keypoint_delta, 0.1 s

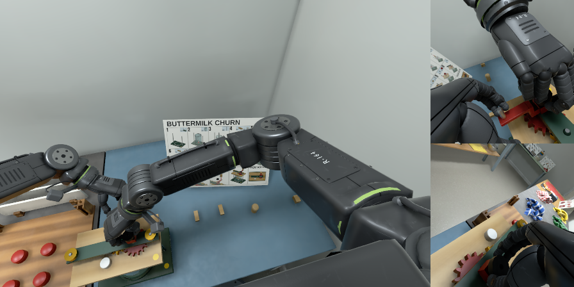R -224 566 139, 2 100 0, -89 2 -45, 21, tips 12 24 104, 20 57 105, 6 59 105, -9 33 53, -18 33 48. L -262 564 201, 11 88 -45, -97 0 -24, 40, tips 12 -13 104, 20 -65 106, 5 -66 105, -8 -33 55, -18 -33 50. Base. Camera 809, 0 79 62, 100 0 0

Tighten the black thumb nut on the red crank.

R501500500484500476506498520t502519493i498489497m499489496r500500498l501500499 L500500500496500499505500501t500500500m500500500l500500500 B500500500
